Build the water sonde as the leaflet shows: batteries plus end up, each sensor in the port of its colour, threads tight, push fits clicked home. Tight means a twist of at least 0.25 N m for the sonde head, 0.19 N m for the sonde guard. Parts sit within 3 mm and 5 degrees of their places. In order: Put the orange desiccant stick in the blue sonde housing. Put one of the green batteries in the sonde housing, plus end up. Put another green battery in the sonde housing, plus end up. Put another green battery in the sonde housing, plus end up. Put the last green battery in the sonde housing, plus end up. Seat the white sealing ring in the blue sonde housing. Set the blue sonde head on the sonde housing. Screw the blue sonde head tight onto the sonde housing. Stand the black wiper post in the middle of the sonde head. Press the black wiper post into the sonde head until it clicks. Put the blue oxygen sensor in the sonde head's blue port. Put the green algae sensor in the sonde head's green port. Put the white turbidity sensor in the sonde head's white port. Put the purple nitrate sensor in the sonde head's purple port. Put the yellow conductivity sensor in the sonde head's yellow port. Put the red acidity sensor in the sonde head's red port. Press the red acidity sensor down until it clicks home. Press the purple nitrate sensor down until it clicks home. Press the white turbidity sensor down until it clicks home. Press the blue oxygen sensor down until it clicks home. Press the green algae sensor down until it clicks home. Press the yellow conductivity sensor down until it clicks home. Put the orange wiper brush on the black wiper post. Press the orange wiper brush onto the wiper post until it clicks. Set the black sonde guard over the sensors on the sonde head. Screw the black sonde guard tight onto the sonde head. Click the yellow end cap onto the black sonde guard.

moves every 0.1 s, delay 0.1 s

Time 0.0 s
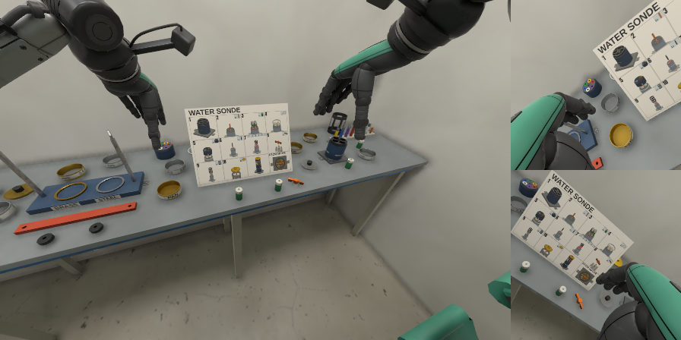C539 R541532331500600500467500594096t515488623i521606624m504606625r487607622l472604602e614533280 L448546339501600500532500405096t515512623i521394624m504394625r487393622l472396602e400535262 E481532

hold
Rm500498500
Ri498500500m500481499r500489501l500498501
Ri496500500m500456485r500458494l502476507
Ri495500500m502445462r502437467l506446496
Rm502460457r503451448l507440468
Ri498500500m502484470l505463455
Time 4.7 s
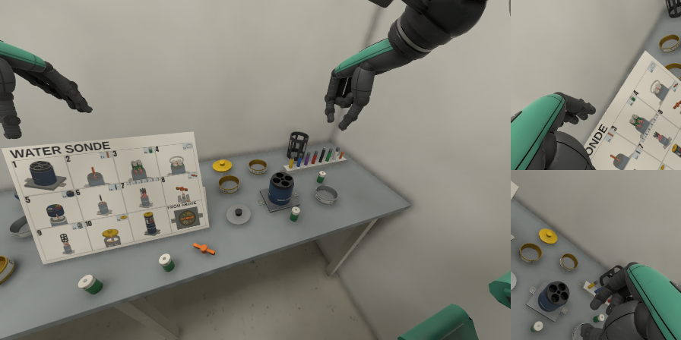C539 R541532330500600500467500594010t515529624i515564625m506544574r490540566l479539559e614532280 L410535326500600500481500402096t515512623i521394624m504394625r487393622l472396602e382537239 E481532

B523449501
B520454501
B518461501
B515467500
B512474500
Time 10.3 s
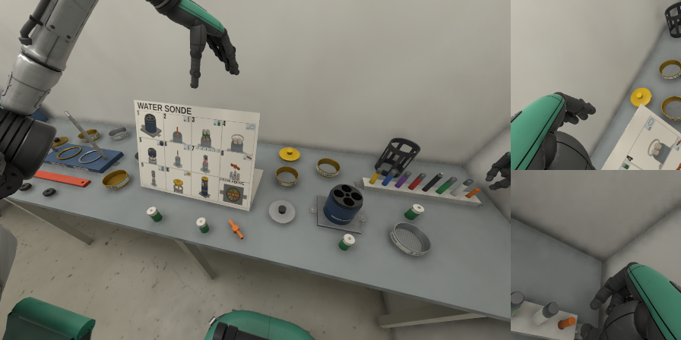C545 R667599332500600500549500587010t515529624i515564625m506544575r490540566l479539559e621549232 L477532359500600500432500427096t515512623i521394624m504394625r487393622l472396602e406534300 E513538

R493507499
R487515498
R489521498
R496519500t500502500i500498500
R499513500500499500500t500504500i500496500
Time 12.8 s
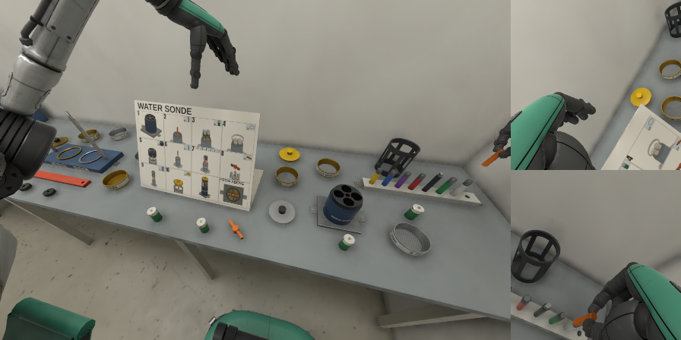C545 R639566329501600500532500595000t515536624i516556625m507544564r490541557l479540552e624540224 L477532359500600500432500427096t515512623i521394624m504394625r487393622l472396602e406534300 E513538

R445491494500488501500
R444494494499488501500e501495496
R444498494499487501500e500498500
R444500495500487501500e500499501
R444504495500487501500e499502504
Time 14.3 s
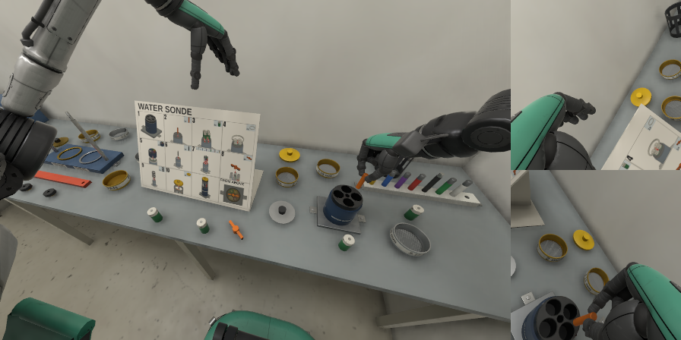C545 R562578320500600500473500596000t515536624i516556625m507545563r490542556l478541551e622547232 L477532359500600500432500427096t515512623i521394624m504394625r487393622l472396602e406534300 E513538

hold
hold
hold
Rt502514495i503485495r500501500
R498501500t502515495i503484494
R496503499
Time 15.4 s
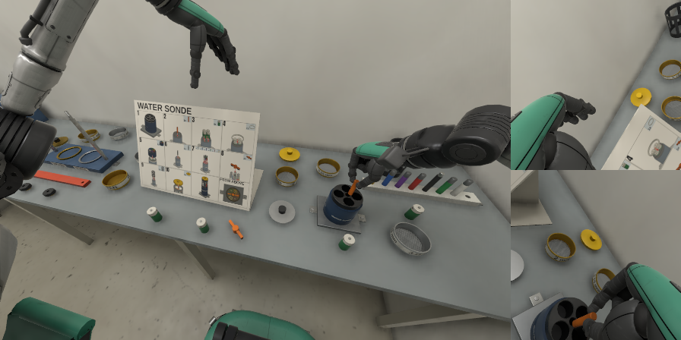C545 R559582320500600499472501596000t515535624i516556626m507545563r490543556l478542551e621548233 L477532359500600500432500427096t515512623i521394624m504394625r487393622l472396602e406534300 E513538

R499504501t502507498
R500503501
R500503501
hold
R500502500
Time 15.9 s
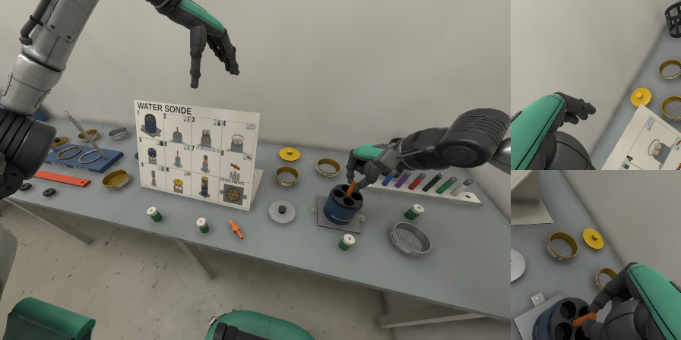C545 R558584320500600499472501596001t516535624i516556626m507545563r490543556l478542551e621549234 L477532359500600500432500427096t515512623i521394624m504394625r487393622l472396602e406534300 E513538

R500503500
R500505499
R500506499i501492497m500500501
R501507499t501509497i502490496
R501508500t501511496i502489496
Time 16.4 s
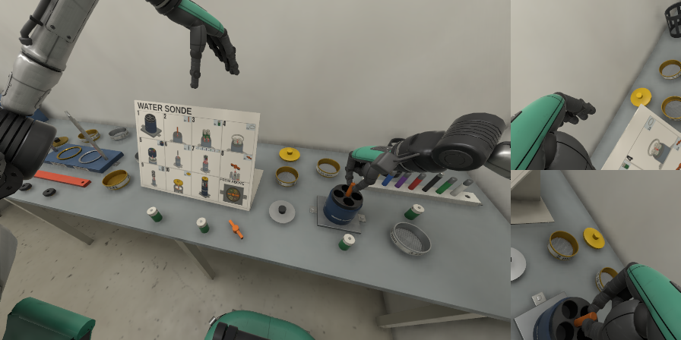C545 R558586320500600499472501596001t516535624i516556626m507545563r490543556l478542551e621549233 L477532359500600500432500427096t515512623i521394624m504394625r487393622l472396602e406534300 E513538

R500508500t501513495i502488495m500500499
R500507499t501515495i502486495
Rt502516495i503485494
hold
Ri503484494
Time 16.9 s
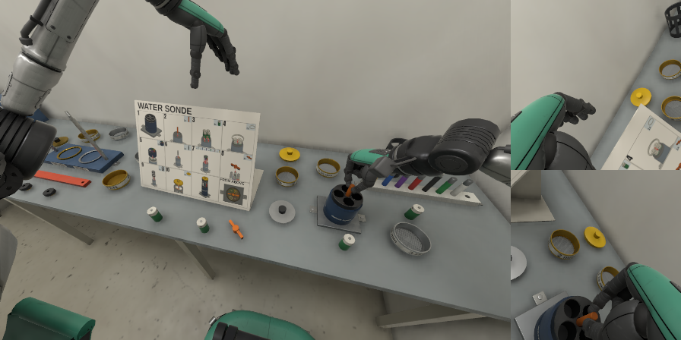C545 R558587320500600499472501596000t515536624i516556625m507545563r490543556l478542551e621550233 L477532359500600500432500427096t515512623i521394624m504394625r487393622l472396602e406534300 E513538

R500500500500500500500t501515494
hold
hold
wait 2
R501502500t501509497i500490496
R501503499499499500500t500501500i500498500
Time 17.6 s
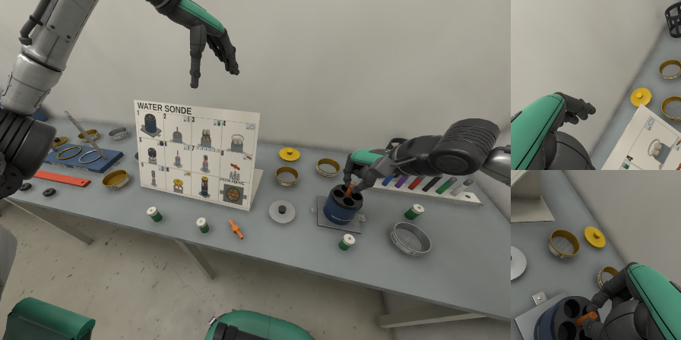C545 R558587320500600499472501596000t516536623i518556626m507545563r490543556l478542551e621550233 L477532359500600500432500427096t515512623i521394624m504394625r487393622l472396602e406534300 E513538

R501503499t500499500i500501500
R501503499499500500500t500499500i501501500
R500501500500501500500t500498500i500501499
R500499500t500497500i500502500
R500495500i500503500
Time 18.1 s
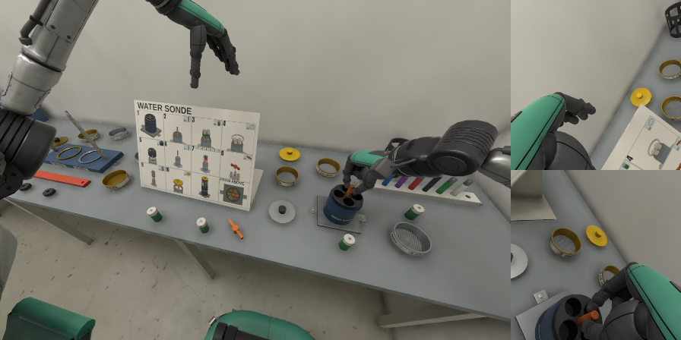C545 R558588320500600498472502596003t516534624i518558626m507545563r490543556l478542551e621550233 L477532359500600500432500427096t515512623i521394624m504394625r487393622l472396602e406534300 E513538

R500492500t500499500i500502500
R500490500i499503500m500499505r500498503l500498502
R500490500i498502500m500498507r500499503l500499503
R500490500t500499501i498502500m500498507r500498507l501498506
R500491500t499501501i498497500m500500507r500498508l501498507
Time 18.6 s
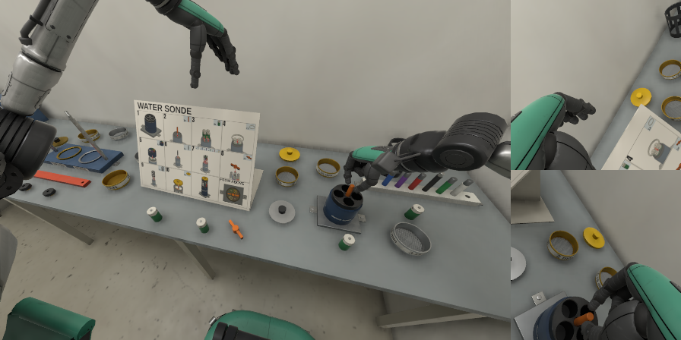C545 R558585320500600499472501596006t516532624i517562626m507544567r490542558l478541553e621549233 L477532359500600500432500427096t515512623i521394624m504394625r487393622l472396602e406534300 E513538

R499494500t499504501i499494500r500499506
R499497500t500506500i500494500
R500498500t500506500i501493500
R500498500t500506499i501493499
R500498500t500506500
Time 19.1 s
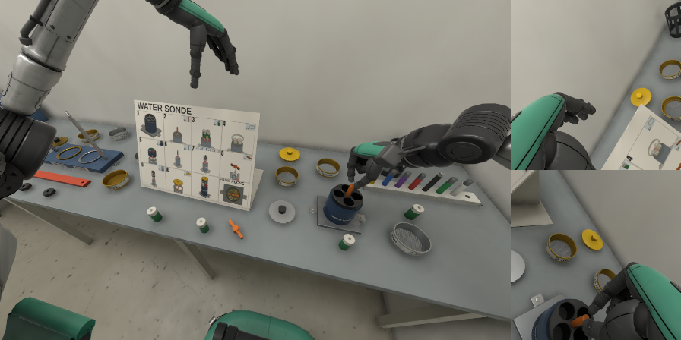C545 R558582320500600499472501596000t515537625i516555626m507544574r490540566l479539560e621548234 L477532359500600500432500427096t515512623i521394624m504394625r487393622l472396602e406534300 E513538

R500498500t500502499
Rt500507498i501492498m500500499r500500499l500501499
Rt500504498i501494498m500500497r500500497l500500498
Rl500500497
Rm500500497r500500497l500500497
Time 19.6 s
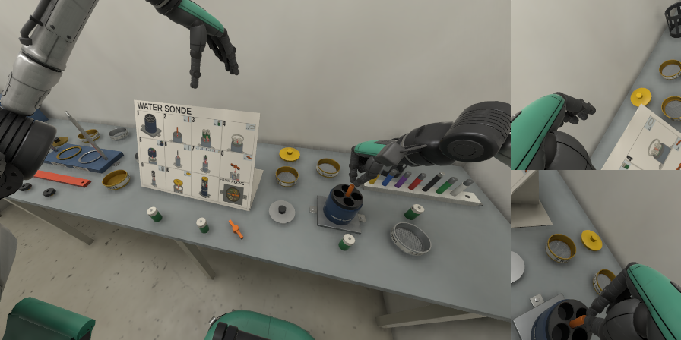C545 R558582320500600499472501596000t515540624i517551625m507544572r490540564l479539558e621548234 L477532359500600500432500427096t515512623i521394624m504394625r487393622l472396602e406534300 E513538

Rm500500497r500500498
R501499500501500500500r500501498l500501498
R501500500i501496499
R501504500501500500500
R500508499
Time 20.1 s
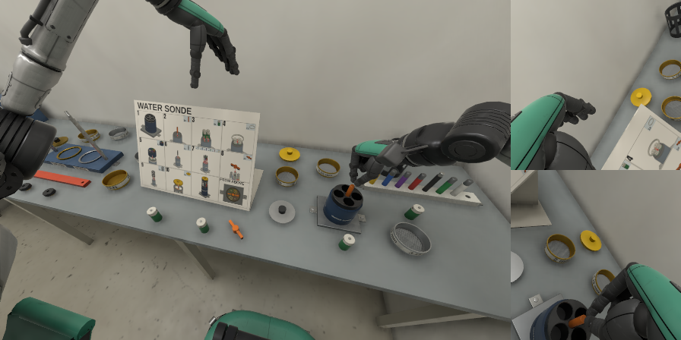C545 R559582320500600500472500596000t515540624i517551625m507544568r490541561l478540555e621548233 L477532359500600500432500427096t515512623i521394624m504394625r487393622l472396602e406534300 E513538

R500511499
R500511499
R500512500t501507498i501493498
R501515499t502515494i502485494m500500499r500500499
R501516499t503522491i504479490m500500497r499501498l500501498
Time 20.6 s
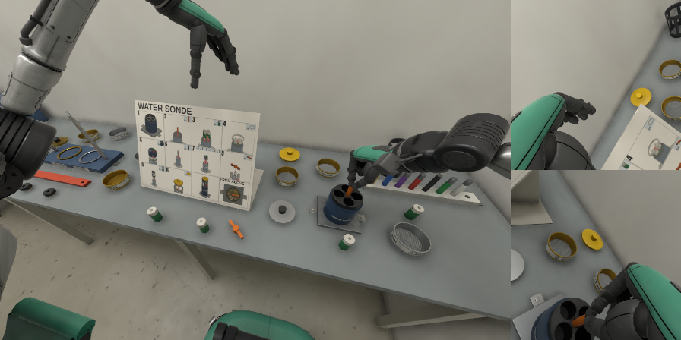C545 R559585321500600501472499596000t515539624i517550625m507544568r490541561l478540555e621549233 L477532359500600500432500427096t515512623i521394624m504394625r487393622l472396602e407534301 E513538

R501516499r499500497
R500514499m500500497r500501497l501501498
R500511499m500501498l500501498
R500509499m500501498r500501498
hold
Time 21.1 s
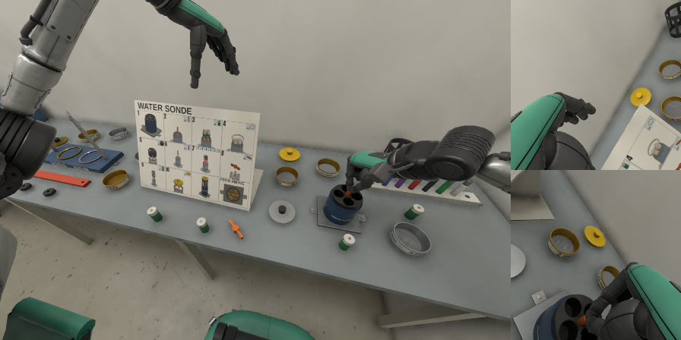C545 R559589321500600501472499596000t513540624i517548625m507544565r490542558l479541552e621551232 L477532359500600500432500427096t515512623i521394624m504394625r487393622l472396602e406534301 E513538

Rm500500499
hold
R500506499
R498496498
R493484498499498500500r500501499
R476479498500494500500
R459482496500491500500i504481491e491501525
